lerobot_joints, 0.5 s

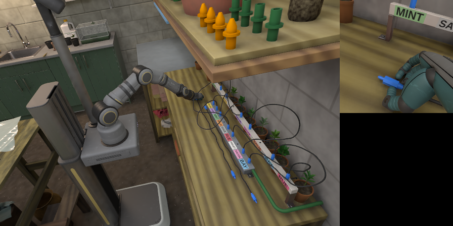R joints -29 59 -1 79 -23 -7 69, 594 325 0, 5 53 -84, 100 -8 0, 9, tips 14 24 91, 15 55 91, 6 36 63. Torso joints 574. Base. Camera 316 -849 814, 5 80 -60, 98 -16 -13
{"j1.pos": -28.8, "j2.pos": 59.0, "j3.pos": -1.3, "j4.pos": 79.2, "j5.pos": -23.3, "j6.pos": -6.5, "j7.pos": 69.0, "grip.pos": 11, "thumb_x.pos": 14.4, "thumb_y.pos": 23.7, "thumb_z.pos": 90.7, "index_x.pos": 14.5, "index_y.pos": 54.7, "index_z.pos": 91.4, "middle_x.pos": 5.6, "middle_y.pos": 36.2, "middle_z.pos": 62.5, "t1.pos": 573.5, "forward.pos": 0.0, "left.pos": 0.0, "turn_left.pos": 0.0}

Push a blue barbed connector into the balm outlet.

{"j1.pos": -27.4, "j2.pos": 59.0, "j3.pos": 0.2, "j4.pos": 79.7, "j5.pos": -24.1, "j6.pos": -7.7, "j7.pos": 68.8, "grip.pos": 5, "thumb_x.pos": 14.4, "thumb_y.pos": 24.7, "thumb_z.pos": 90.9, "index_x.pos": 15.0, "index_y.pos": 49.5, "index_z.pos": 91.7, "middle_x.pos": 5.6, "middle_y.pos": 36.2, "middle_z.pos": 62.6, "t1.pos": 573.5, "forward.pos": 0.0, "left.pos": 0.2, "turn_left.pos": 0.0}
